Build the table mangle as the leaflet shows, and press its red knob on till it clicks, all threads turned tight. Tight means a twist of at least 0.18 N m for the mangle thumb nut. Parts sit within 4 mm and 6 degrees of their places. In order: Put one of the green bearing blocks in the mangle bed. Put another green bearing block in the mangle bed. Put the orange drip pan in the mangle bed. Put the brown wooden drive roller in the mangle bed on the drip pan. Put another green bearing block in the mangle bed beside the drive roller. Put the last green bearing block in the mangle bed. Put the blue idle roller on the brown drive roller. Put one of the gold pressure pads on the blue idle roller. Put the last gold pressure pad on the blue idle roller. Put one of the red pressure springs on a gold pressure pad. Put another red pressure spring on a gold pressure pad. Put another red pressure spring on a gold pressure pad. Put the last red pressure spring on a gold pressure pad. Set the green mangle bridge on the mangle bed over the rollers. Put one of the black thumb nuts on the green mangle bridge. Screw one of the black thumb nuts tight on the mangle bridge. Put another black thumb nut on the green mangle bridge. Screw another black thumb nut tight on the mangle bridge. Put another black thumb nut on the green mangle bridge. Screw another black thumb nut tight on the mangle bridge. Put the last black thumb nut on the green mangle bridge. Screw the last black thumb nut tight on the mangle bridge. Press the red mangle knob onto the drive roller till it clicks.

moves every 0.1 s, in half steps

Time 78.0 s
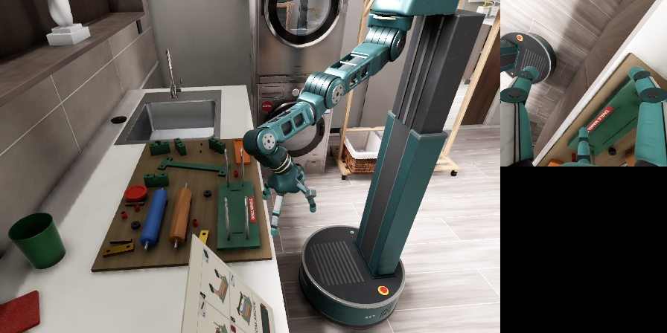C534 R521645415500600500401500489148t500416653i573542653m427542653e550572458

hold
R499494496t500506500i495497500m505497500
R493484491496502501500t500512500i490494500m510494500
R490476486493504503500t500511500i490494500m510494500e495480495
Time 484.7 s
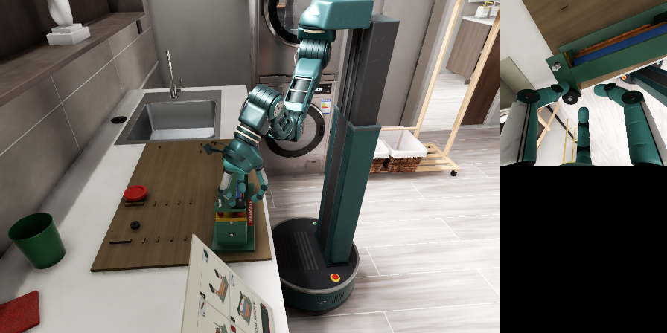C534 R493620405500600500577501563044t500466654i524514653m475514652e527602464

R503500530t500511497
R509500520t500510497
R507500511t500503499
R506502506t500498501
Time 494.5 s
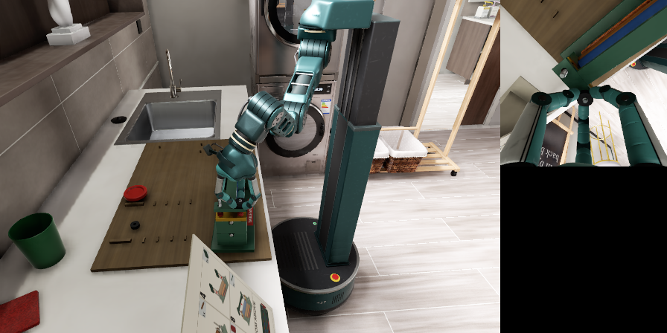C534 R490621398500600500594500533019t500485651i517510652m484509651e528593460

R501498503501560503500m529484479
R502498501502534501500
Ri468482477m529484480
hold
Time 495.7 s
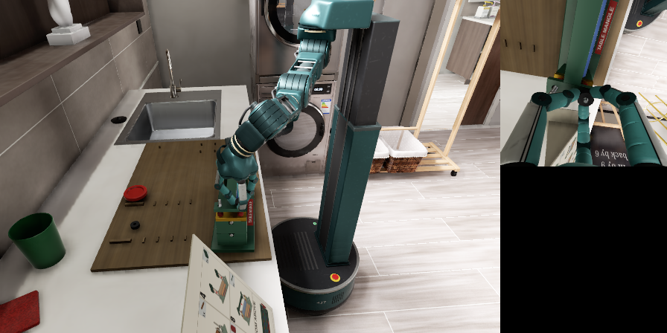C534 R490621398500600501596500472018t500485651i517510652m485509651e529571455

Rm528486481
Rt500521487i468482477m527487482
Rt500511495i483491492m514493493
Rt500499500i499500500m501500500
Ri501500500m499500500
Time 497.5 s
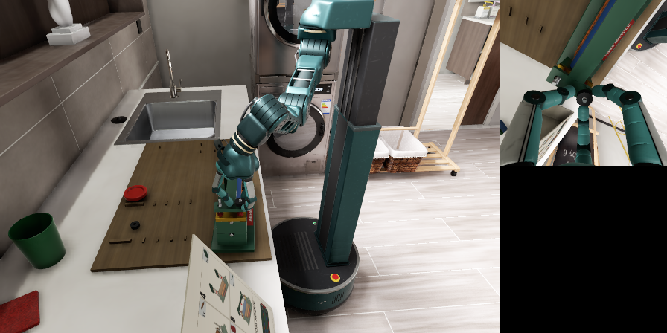C534 R491621398500600500599500512031t500476652i521512652m480512652e529586458

R500500500500408500500t500499501
R499500502500394500500
R499500502500398500500
R497500501500432500500
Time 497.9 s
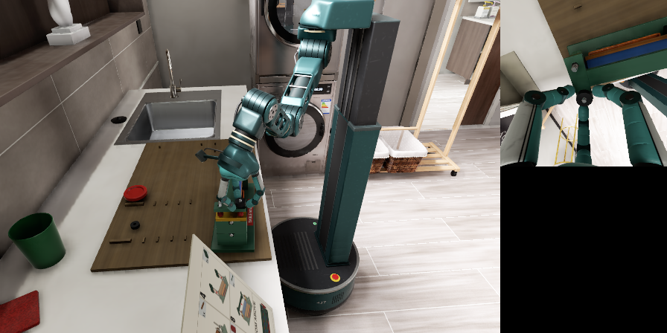C534 R491621398499600501567500575032t500475653i521512652m479512652e526596463

hold
hold
hold
hold
Rt500503499i498499500m501499500
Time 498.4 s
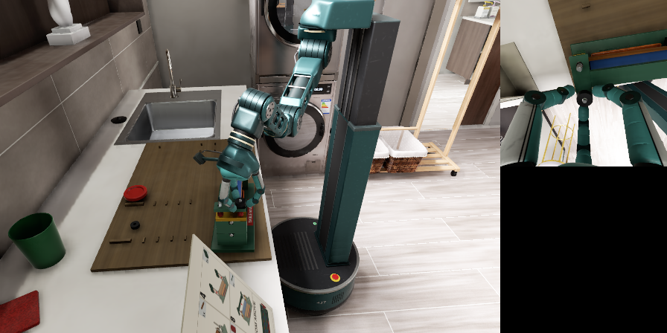C534 R490621398500600500563500578032t500475653i521512652m479512652e525597463

Rt500506499i496498500m503498500
Rt500505500
Rt500504500i496498500m504498500
Rt500504500i496498500m499500500
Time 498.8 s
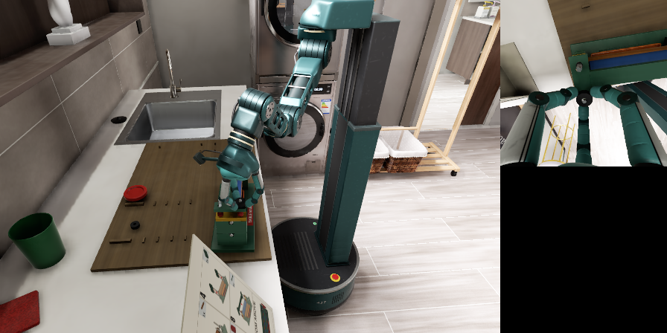C534 R491621398500600501563500578024t500481652i518510653m482511653e525597463

Rt500504500i500500499
Rt500503499i495497498m505497498
Rt500512494i483490491m518490492
Rt500519489i473485483m527485484
hold
Rt500518489m526485483
R502498501t500520488i472484481m529484481
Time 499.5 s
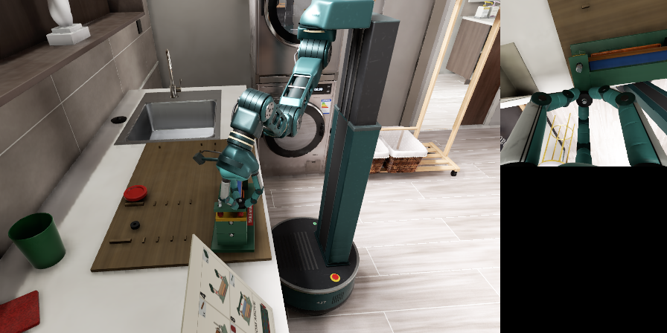C534 R490621398500600501563500578019t500485651i516509652m483510652e525597464

Rt500522486i470482477m531482477
hold
R502498501500504500500i470483478
R502498501500526500500t500522487
R502498501500554500500
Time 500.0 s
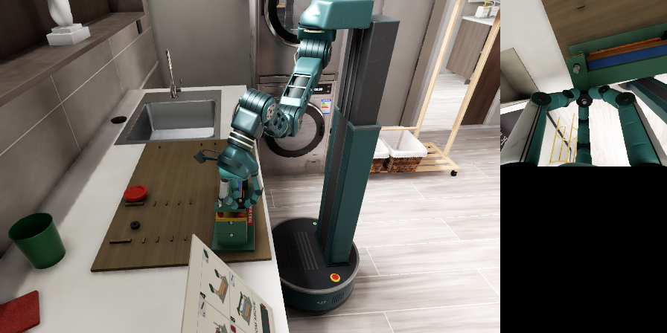C534 R490621399500600501572499570019t500484651i516509652m483510652e525597463

R502498501499570502500
R502498501499576502500
R500498500500576500500m529483479
R501498503500572500500m527485481
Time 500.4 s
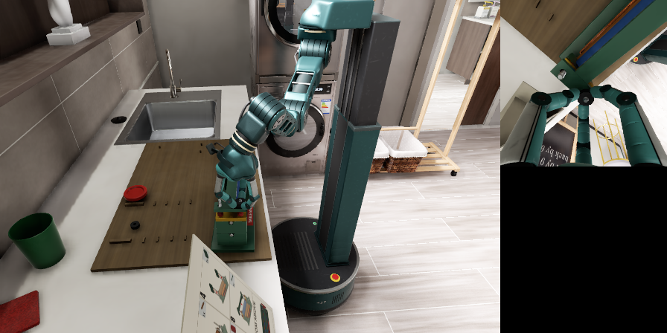C534 R490621398500600500597500524018t500485651i518510652m486508650e528591460

R500498504500548500500
R501498505
R501498505502508501500
R502498504502504501500i467480477m527486482
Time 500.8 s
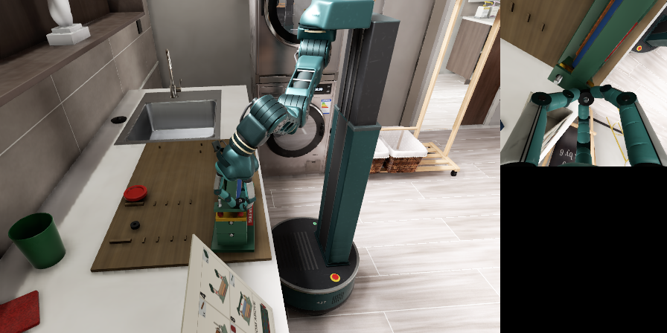C534 R490621398500600501599500510018t500485651i518510652m486508650e529587458

hold
R502498504498504499500i467480476m527486482
R502498504498524499500i467480476m527486482
R502498504500546500500t501522487i467480476m527486482
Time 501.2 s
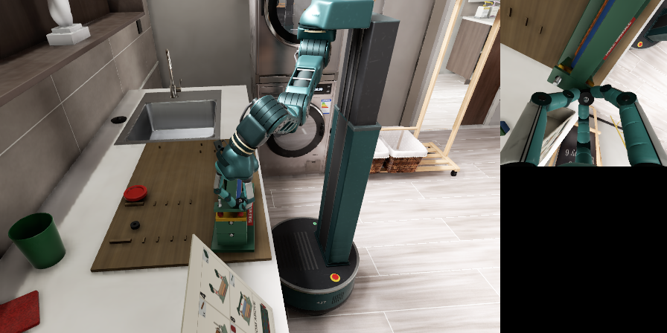C534 R490621398500600500600500500018t500485651i518510653m485508651e529585458

R502498504500548500500t501522487i467479476m527487482
R503498502500542500500t501522487i468479476m528486481
R504500498500538500500t501521487i469480476m531485479
R502500497500528500500t501521487i470481476m532484478
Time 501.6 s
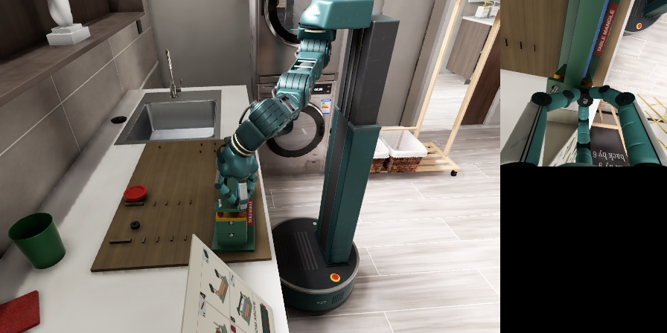C534 R490621399500600501596501472019t500486651i516509652m482510652e529571455

R504500498498516499500t501521487i470481476m532484478
Rt501520488i470481476m533484478
Rt501520488i469481476m533484478
Rt501519489i469481476m534483477
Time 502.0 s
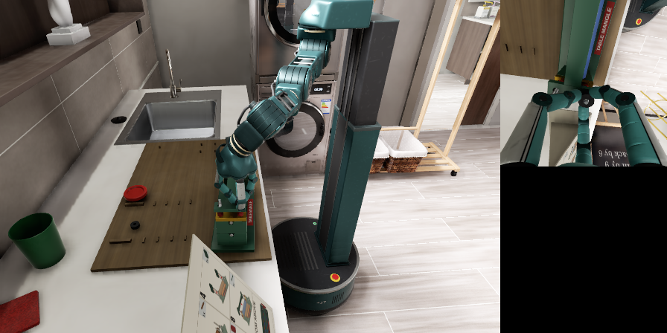C534 R490621399500600500595500468018t500488650i517510652m482510652e529566455

Rt500509495i483489490m519491491
Rt500499500i499500500m500500501
Rt500498500i499500500m499501500
R508500495500500500500t500498500i500500499m499501500
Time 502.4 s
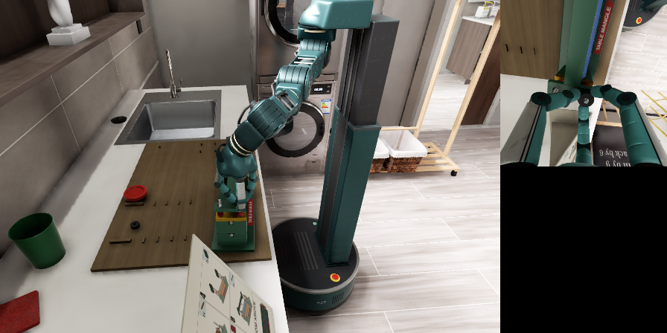C534 R490621399500600500595500468023t500485651i519511653m480511653e529566455

Rt500498500i500500499m499501499
Rt500499499i501501499m498501499
Rt500499499i502501500m498501500
R500500500m499500500
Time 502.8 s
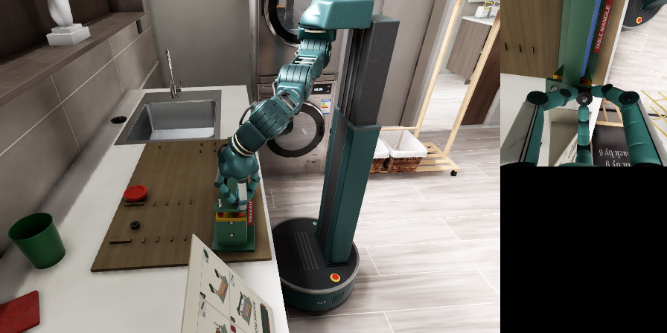C534 R491621398500600500595500468028t500481650i520512652m479512652e529565455

R498500499500492500500t500500499
R498500499500480500500
R501502503500472500500
R501502503500470500500
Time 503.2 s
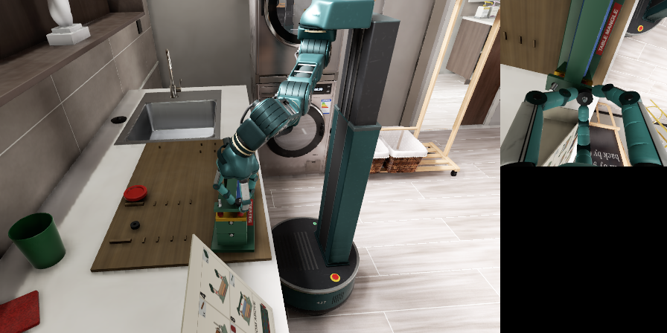C534 R490621398500600500598500482028t500481650i521512653m479512652e529576456

R499500502500468500500t500501500
R499500502500460500500
R502500501500440500500
R502500501501424498500
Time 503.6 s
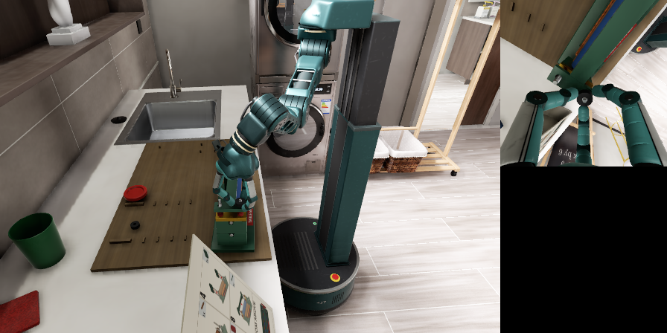C534 R490621399500600500598500519028t500481650i521512653m479512652e529587458

R501500498500418500500t500501500
R500500500500418500500
R500500500500418500500
R499500502500430500500
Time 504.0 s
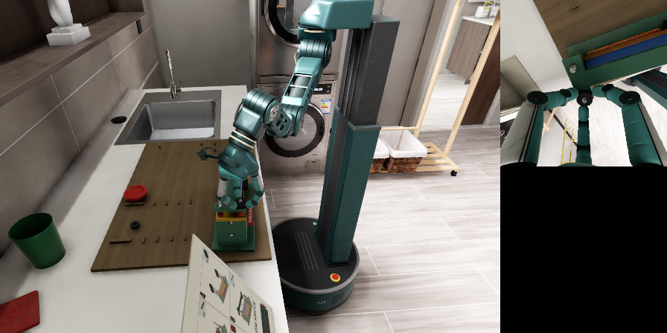C534 R490621398500600500571500571028t500481650i521512653m479512652e526596462

R500500500500460500500
hold
R502500501
hold
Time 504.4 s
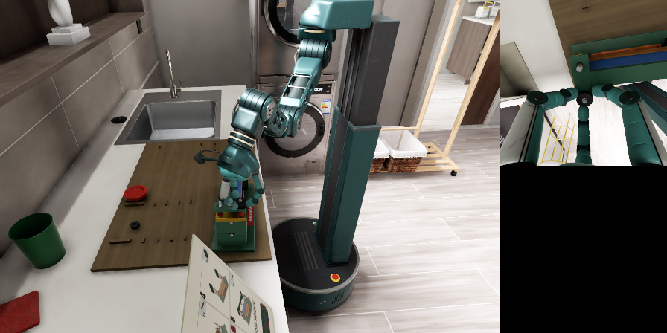C534 R490621398500600500562500578028t500481650i521512653m479512652e525597464

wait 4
R502500501
hold
hold
Rt500496502i496498500m503498501
Rt500495502i495497500
Rm504498500
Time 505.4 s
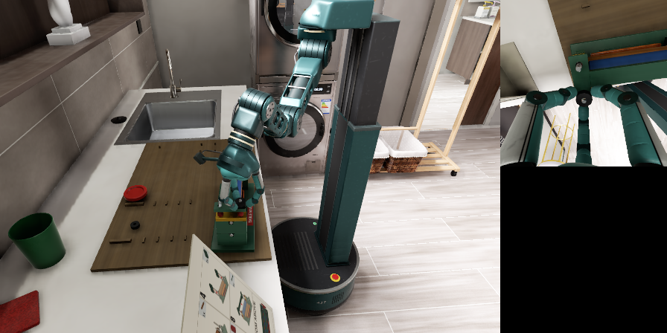C534 R491621399500600500563500578027t500478652i518511653m481511653e525597464

Ri495497500m505497500
Ri499499500m505497500
Rt500504499i494496497m506496497
R500500500t500513495i483490490m517490490
Rt500521490i472484481m527485481
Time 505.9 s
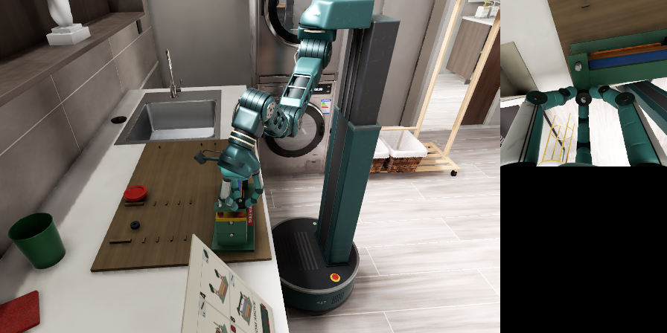C534 R491621399500600500563500578021t500480651i516509653m484509653e525598464

Rt500523487i468482475m531482476
Rt500521488
Ri469482476
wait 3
R500496500500512500500
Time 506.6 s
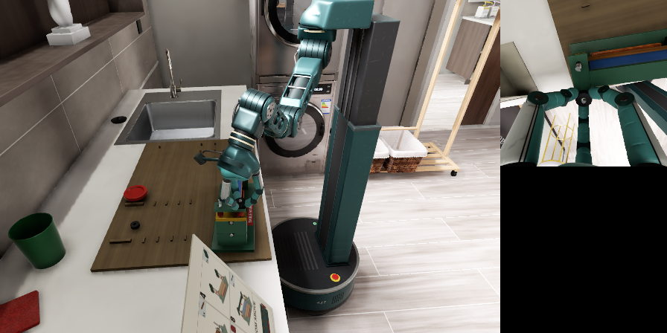C534 R491621399500600500563500577019t500482650i515509652m484509652e525598464

R499498502500542500500
R500498500500568500500
R501498498499580502500
R502498497499584502500i471484478m532482476
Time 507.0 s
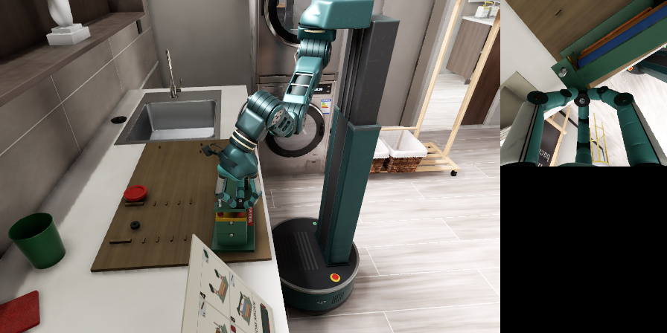C534 R491621399500600500592499540018t500480651i513508651m485509652e528594461

R499498495499584502500i471485479m532482476
R495498497499580502500i472485480m530484478
R493498500500568500500t500524487i471484478m528485479
R495500504500558500500t500522488i468482477m527485480
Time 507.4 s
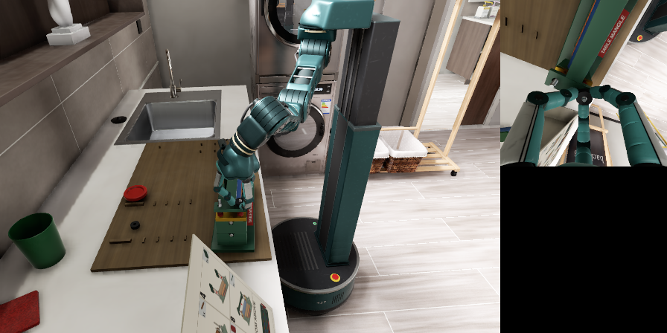C534 R491621398501600500599499490019t500482650i516509652m485509651e529582457

R498500503500550500500
R500500500499532502500t500519489i468482476m530483478
Ri469483477m531483478
Ri469484477m531483477
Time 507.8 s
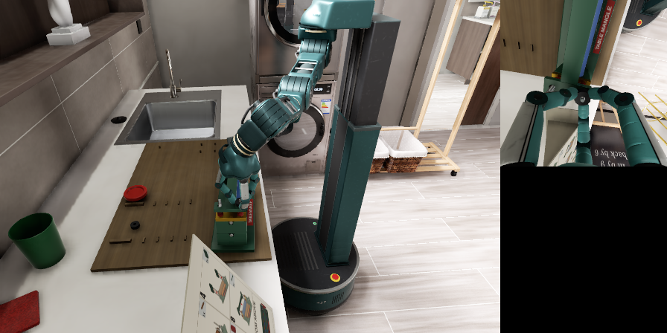C534 R491621399500600500596500472018t500481650i514508652m486508651e529573455

Ri470484478m529484479
Rt500516493i477488486m521489487
Rt500505498i493496497m507496497
Rt500499500i501500500m499500500
Rt500499500i501501500
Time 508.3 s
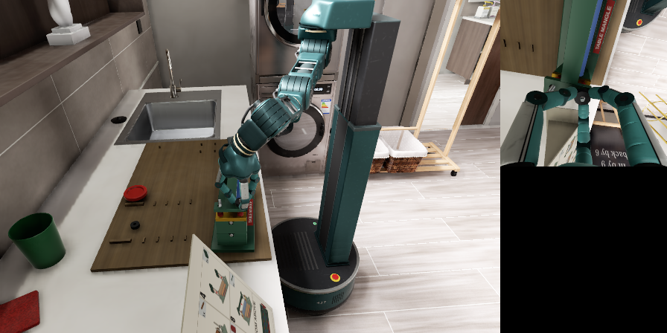C534 R491620399500600500596500471021t500479651i516509652m484509652e529572455

R495502501t500498499i501501499m499501499
Rt500498500i500500499
R499502502t500499500
Rt500502500
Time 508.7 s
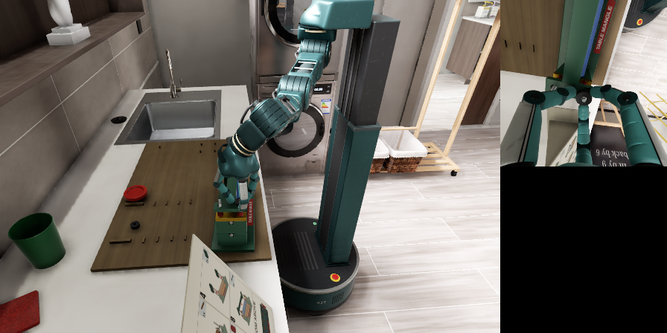C534 R491621399500600500596500471026t500477651i518511652m482510651e529572456

R500502500501494498500
R500502500501476498500
R499500502500460500500i498499499
R499500502500450500500
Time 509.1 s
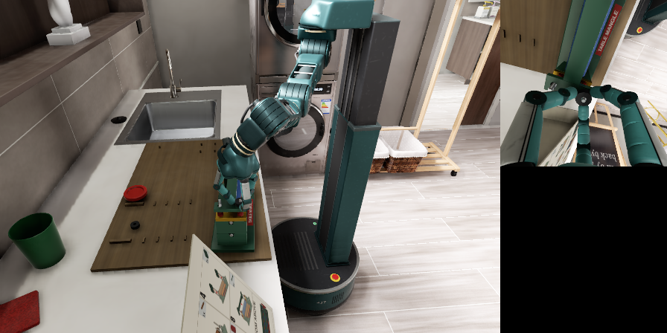C534 R491621399500600500599500486024t500479651i518510652m482510651e529580456

R500500500500446500500
R500500500500428500500
R499500502500408500500
R499500502500396500500t500501500
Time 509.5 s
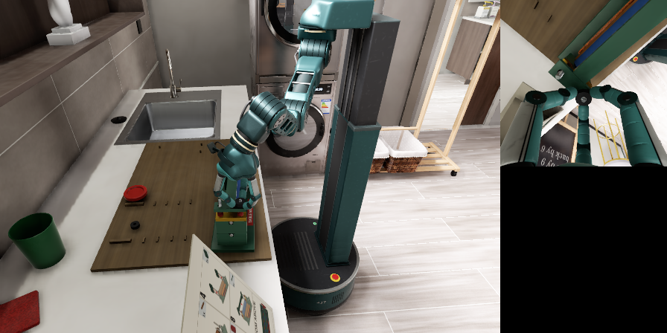C534 R491621399500600500592500538024t500479651i518510652m482510651e528593460

R499500502500398500500i498499500
R497500501500430500500
hold
hold
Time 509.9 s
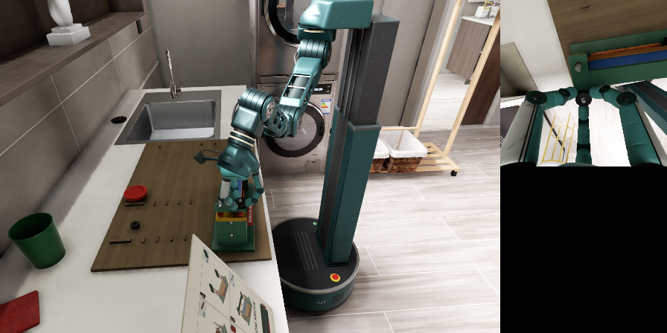C534 R491621399500600501562500578024t500480651i517510652m482510651e525597464

hold
Rt500500501i496498499m502499500
Rt500510496i484491492m514492493
Rt500519490i474485483m525485484
Rt500522487i471483478m529483479
hold
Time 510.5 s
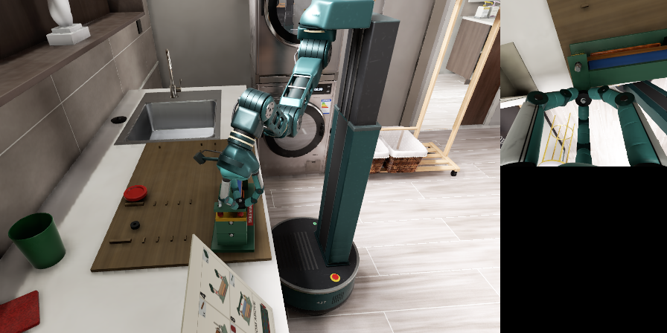C534 R491621399500600501563499578019t500482650i514508651m483510651e525597464

hold
Rt500520489i472484479
hold
R500498500499502502500
R500498500499524502500
R502498501500552500500
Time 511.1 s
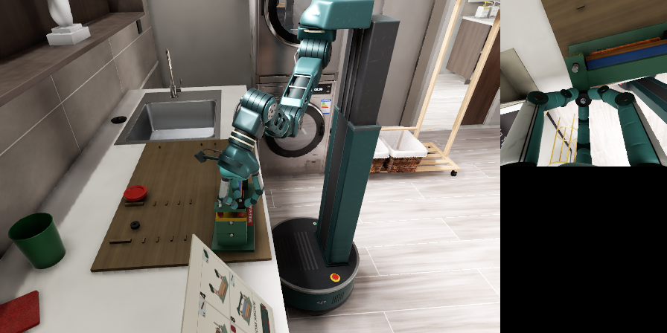C534 R490621399500600500572500570019t500482650i514508651m483510651e525597463

R501498498498566499500
R502498497500570500500
R502498497500572500500
R502498497499570502500
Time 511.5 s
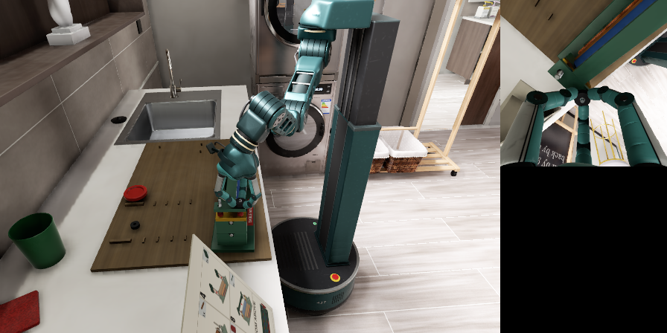C534 R491621399501600500596499527019t500480651i514508651m485509650e528592460

R498500496499548502500i473485480
Rt500523488i473485481m526485482
R496500502t500522488i471483479m525485482
hold
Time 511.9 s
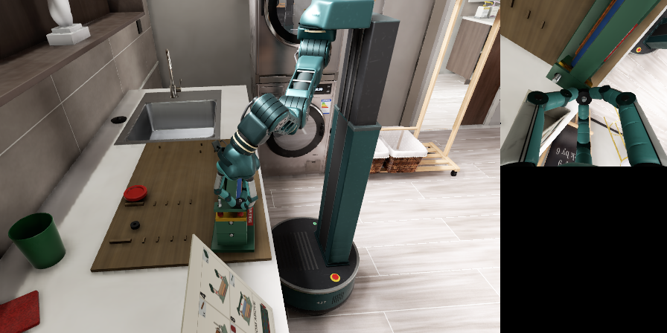C534 R491621398500600500599500514019t500482650i516509651m486508650e529588458

R498500503502506501500
R498500503502524501500
R498500503500544500500
R498500503498554499500
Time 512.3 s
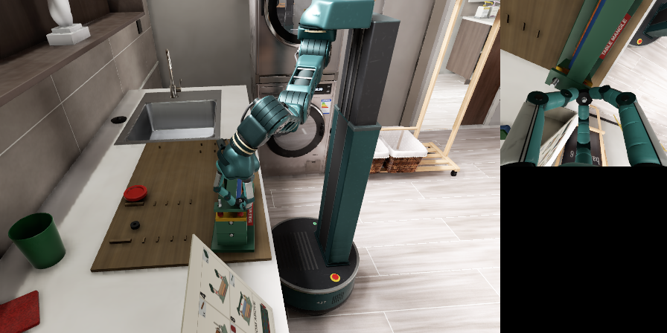C534 R491621399500600501600500494019t500483650i515509651m484509650e529584457

R499500502500556500500
R499500497499540502500t500519489m528484480
R500500496499518502500
hold
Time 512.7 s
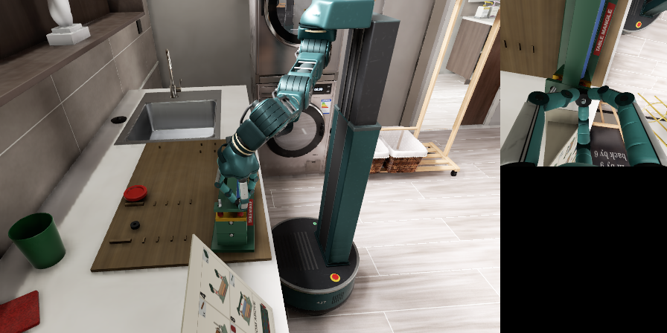C534 R491621399500600501596500473019t500484649i514508651m482510651e529572456

hold
Rt500512494i481489488m521488488
Rt500503499i495497498m505497498
Rt500499500i501500500m499500500
Rt500499500
Rt500499499i500500499m499501500
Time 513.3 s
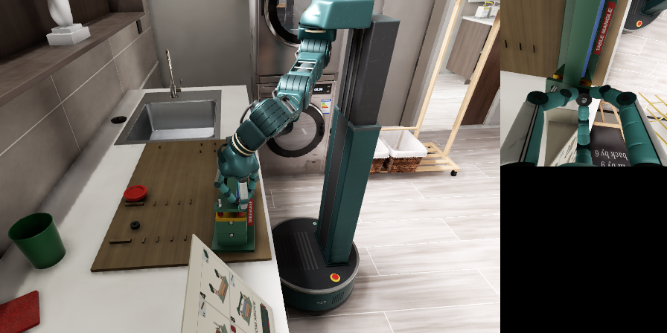C534 R491621399500600500596500472023t500482650i517510652m481511652e529572455

hold
R501496498
R502480501i498499499
R501458503500496500500m501500500
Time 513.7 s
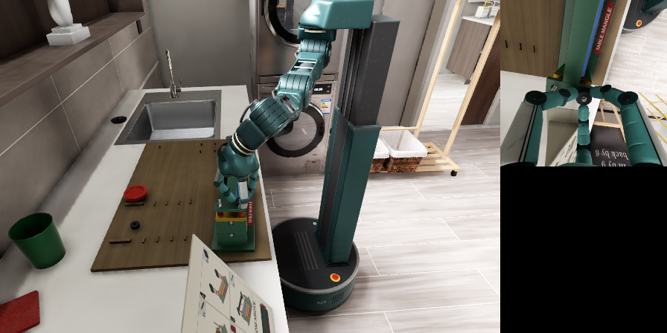C534 R491619399500600500596500471025t500481649i518510651m480511652e529571455

R502438504499490497500i498499499
R503422499494482494500t500498502i503502501m499500501
R503406495485464493500t500496502i504502501
R501396494480446495500t500496502i504502501m498501500
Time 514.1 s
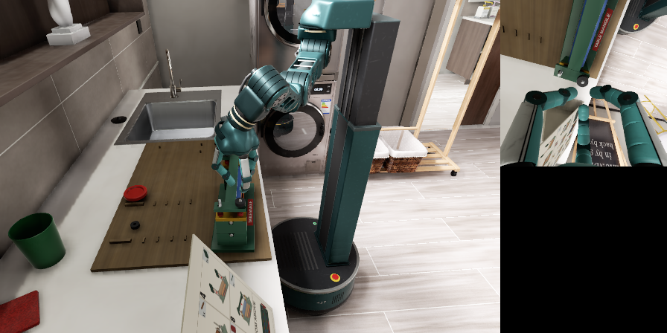C534 R491603398503600495599496486027t500479651i518511651m480512652e528570456

R499396497478434501500t500497501i503502501m499501500
R497400501478432510500t500498501
R493412508480436518500
R491426511482442522500
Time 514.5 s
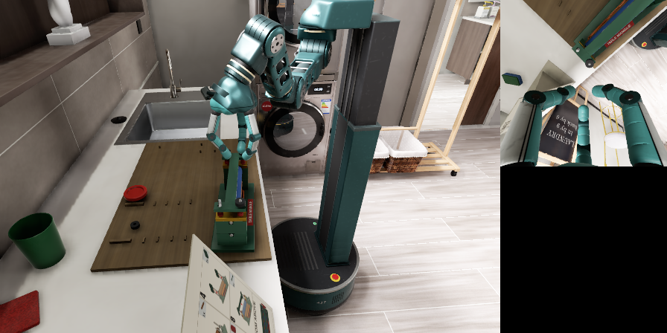C534 R491582398502598481594504534032t500476652i521512652m479512652e524573457

R493446512484454523500
R494464510488464521500t500499500
R496486507491476515500
R497500505494486510500
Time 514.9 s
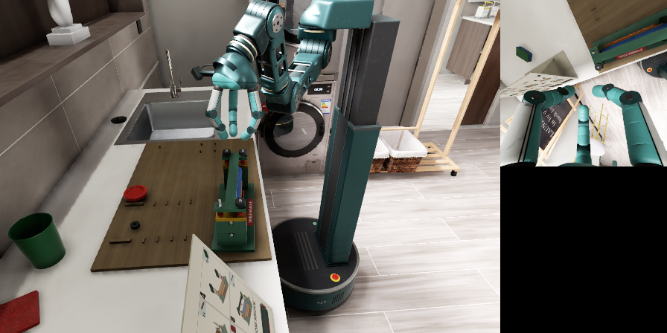C534 R489573400494596471579522557032t500475652i521512652m479512652e522577459

R498504503
R499502502500498500500
hold
hold
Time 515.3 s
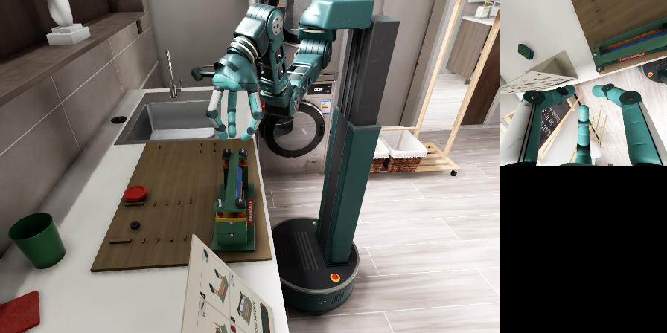C534 R489574400494595470577524559032t500475652i521512652m479512652e521579460

R500500500500500500500
hold
R501500498
R499500497
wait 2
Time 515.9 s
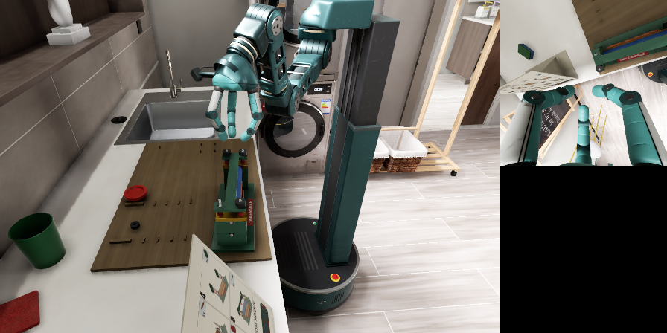C534 R489574400494595470577524559032t500475652i521512652m479512652e521579460

hold
B500500497
B500500492
B500500485
B500500478
